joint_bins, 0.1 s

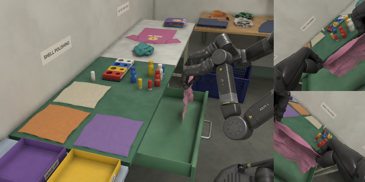R joints 39 33 -37 128 19 -93 44, 470 -143 923, 20 2 -98, 97 10 20, 0, tips 16 36 123, 22 48 125, 4 47 124, -12 52 121, -28 90 109. L joints 40 13 -39 124 5 -103 38, 470 56 939, 21 -2 -98, -97 11 -21, 0, tips 15 -41 124, 22 -52 126, 2 -47 124, -13 -47 122, -28 -49 109. Torso joints 270. Base. Camera 359 1196 1553, 27 -82 -50, -95 -30 -1

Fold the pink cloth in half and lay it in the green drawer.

127 129 129 129 128 128 128 0 128 128 128 128 128 128 128 128 128 128 128 128 128 128 128 129 129 126 128 129 128 130 0 128 128 128 128 128 128 128 128 128 128 128 128 128 128 128 128 128 128 128
